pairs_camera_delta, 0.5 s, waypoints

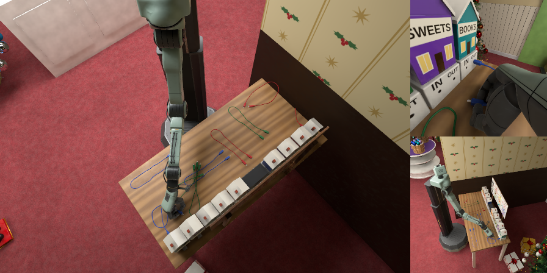R -141 422 1440, 40 62 67, -66 70 -25, 2, tips 22 40 129, 25 69 131, 8 53 90, -13 48 79. Base. Camera 1485, -4 -38 -92

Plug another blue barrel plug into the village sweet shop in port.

position x=+0 y=-2 z=-5 grip=-1 thumb thumb_x=+2 thumb_y=+19 thumb_z=-10 index index_x=+3 index_y=-17 index_z=-11 middle middle_x=+0 middle_y=-1 middle_z=-8 ring ring_x=+0 ring_y=+0 ring_z=-6 | base forward=+0 left=+0 turn_left=+0.0
